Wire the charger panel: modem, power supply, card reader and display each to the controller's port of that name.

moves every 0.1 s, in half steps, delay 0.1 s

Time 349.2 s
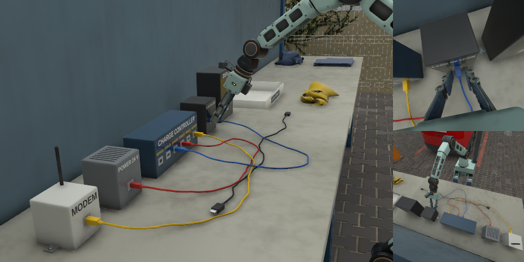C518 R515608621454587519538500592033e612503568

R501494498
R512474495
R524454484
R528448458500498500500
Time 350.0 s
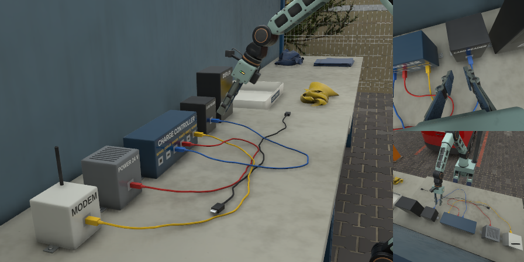C518 R520596604453587516532500595033e620491560

R485506391500474500500
R488504396500470500500
R487504395498466499500
R487504395498464499500
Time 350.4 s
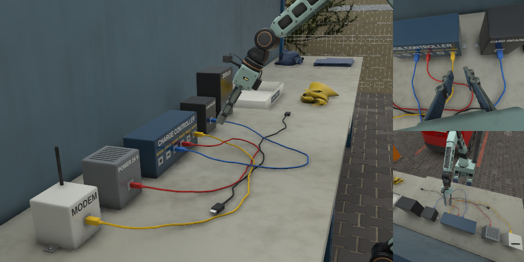C518 R517598580450586507512499599033e621488554

R487504395497464500500
R488506396497464500500
R487506398500464500500
R487504395500462500500
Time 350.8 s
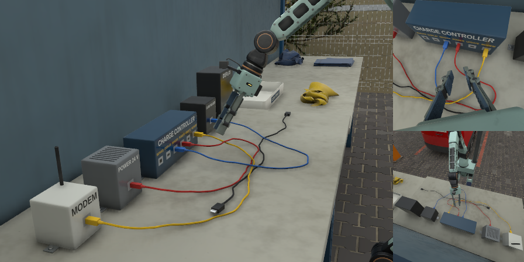C518 R514599557451587493485500599033e621488554

R486504392499462502500
R487504398499464502500
R488506396498464499500
R488504396498464499500
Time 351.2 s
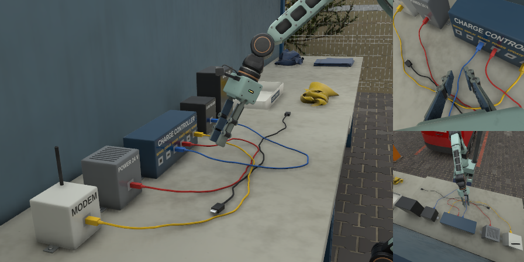C518 R512600536454587481461499592033e617491553

R488504393499464502500
R488504396499466502500
R488506393500466500500
R488506396500470500500
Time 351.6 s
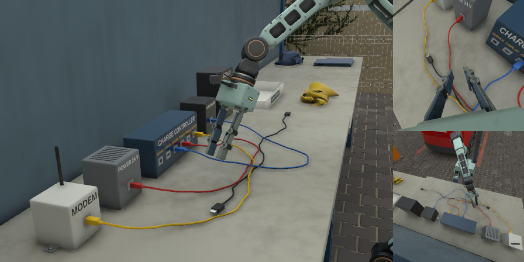C518 R509601513461587469437500578033e610496551

R488504396499474502500
R487504400499480502500
R489506407500484500500
R492504425500490500500
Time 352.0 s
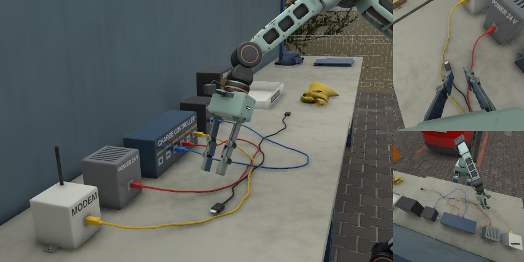C518 R506602487469587461422500562033e602501544

R494502451500494500500
R497500476
R498500493
hold
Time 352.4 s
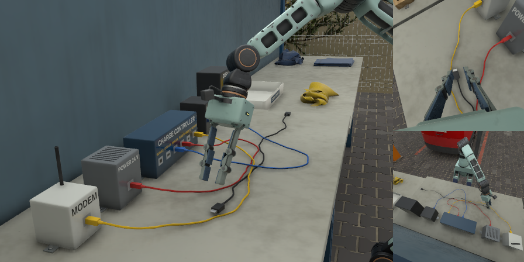C518 R505603478471587460419500559033e598504538

hold
R507514495497498500500
R512532489497496500500
R515548489500496500500
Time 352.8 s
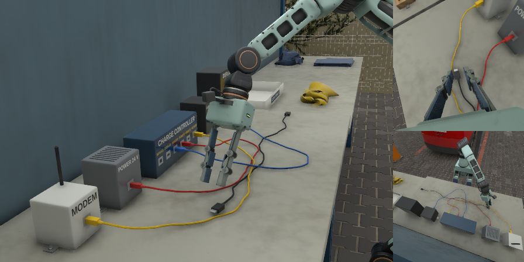C518 R506603477471587459419500559033e598505538

R513556487500496500500
R508550494
R503538500
R502526501
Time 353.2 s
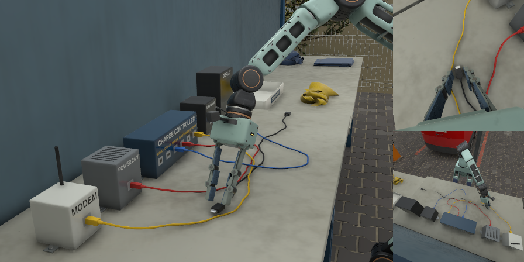C518 R508615475472586458418501557033e595509539

R501520498
hold
R501506498
hold
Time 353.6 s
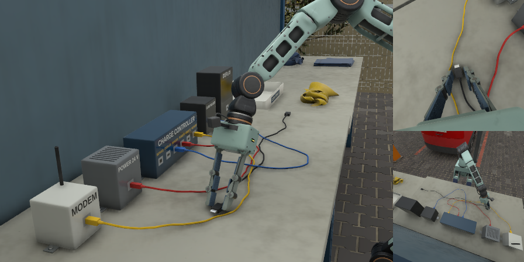C518 R508618475471586458418500557033e593511539

hold
R500506500501500498467
hold
hold
R501506498
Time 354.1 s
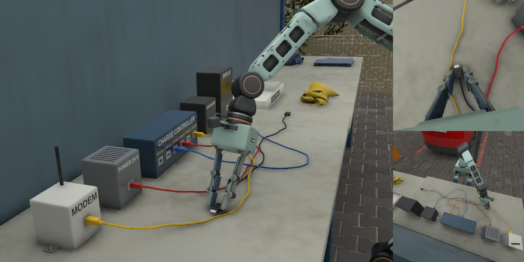C518 R508618475471587459418500557021e593511538

hold
hold
hold
hold
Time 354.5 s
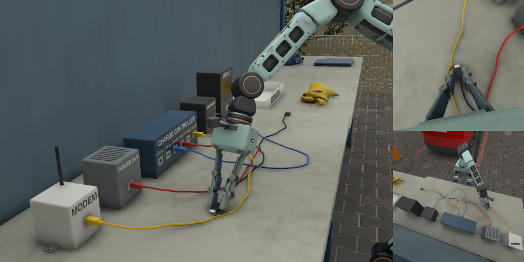C518 R508618476471587459418500557020e593511538

R501496498
R500478500498502499500
R496460505500512500500
R492454509500524500500
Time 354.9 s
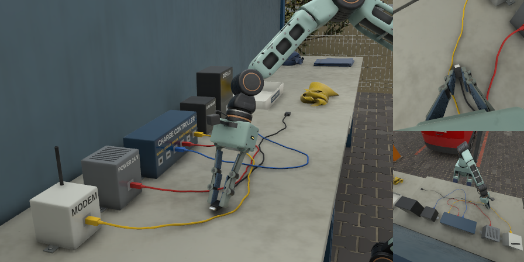C518 R508617475472587459418500557019e594510538

R490458512500532500500
R487462518500534500500
R485464521500536500500
R479468525501538498500
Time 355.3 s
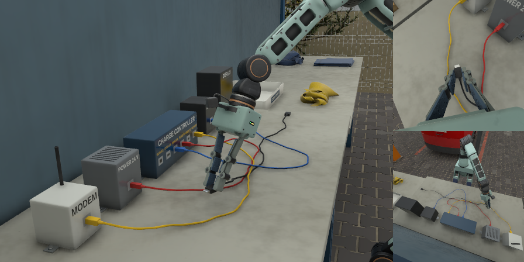C518 R506606479462586467435501576019e600501533

R478476529503538500500
R476482532502536501500
R473486535502538501500
R472494537500538500500
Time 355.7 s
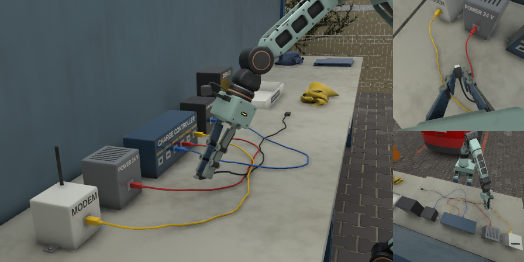C518 R501601486454586479459500591019e604496523

R472500537502536501500
R473502538503538500500
R475502536502538501500
R473502538502538501500
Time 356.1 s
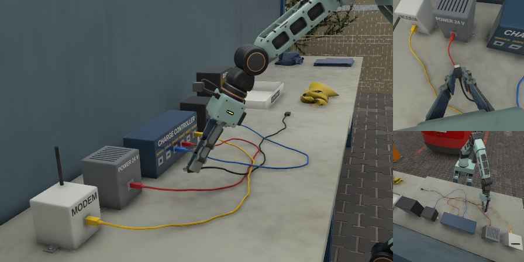C518 R494600494450586493487500599019e604497514

R473502538500536500500
R473502538500536500500
R473502538502538501500
R475502536502538501500
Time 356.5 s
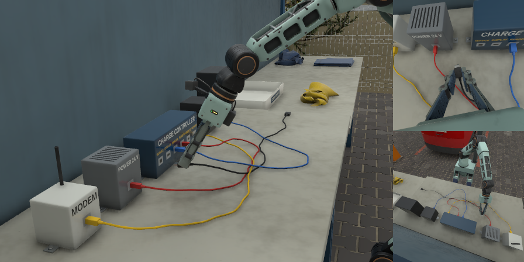C518 R488601502450586507515500599019e602501506

R475502533502532501500
R475502533500524500500
R481502526500516500500
hold
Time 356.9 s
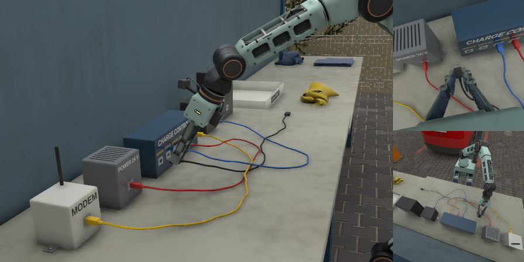C518 R483601509453586518537500593019e598509501

R500500503
hold
hold
hold
R503500518
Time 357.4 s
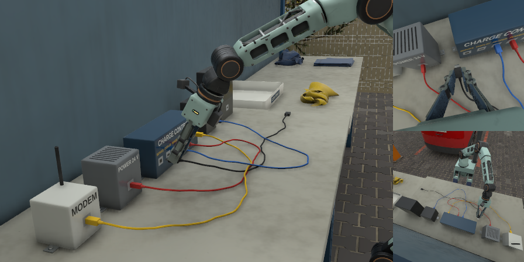C518 R483601510453586519538500593019e597510501

R509502539
R513504553
R513506556
R514506558
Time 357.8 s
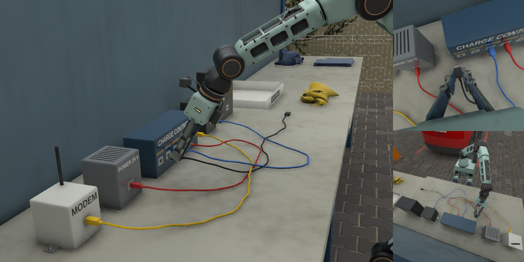C518 R484602516453586519538500593019e598507504

R512508560
R506512552
R497518541
R490524531500500497500
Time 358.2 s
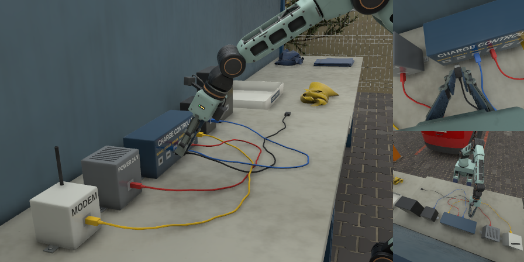C518 R486603530453586519538500593019e598505511

R487522518
R492512506
R496504502
hold
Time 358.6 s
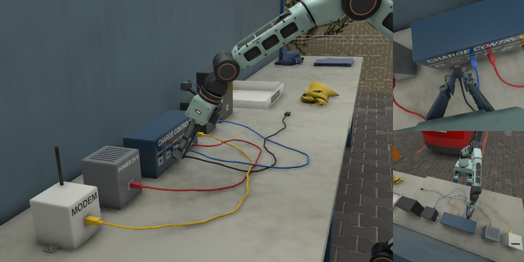C518 R484608534454587519538500593019e595508514

R500500500
R500500500
R492498504
R485500508502500501500
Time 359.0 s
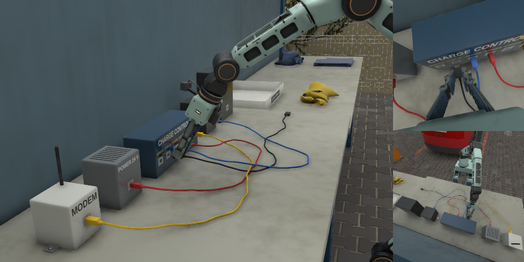C518 R484608534454587519538500593019e595509514

R482500509
R481498507500500503500
R477498509500500506500
R473496511502500507500
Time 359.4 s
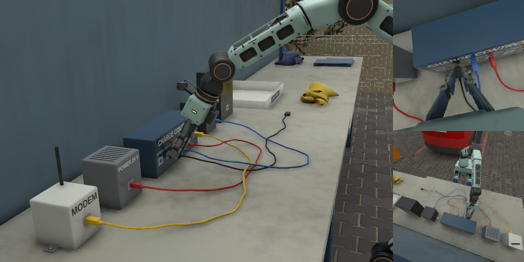C518 R482608536454587519538500593019e593511515

R467494514504500508500
R462494518504498511500
R462492518
hold
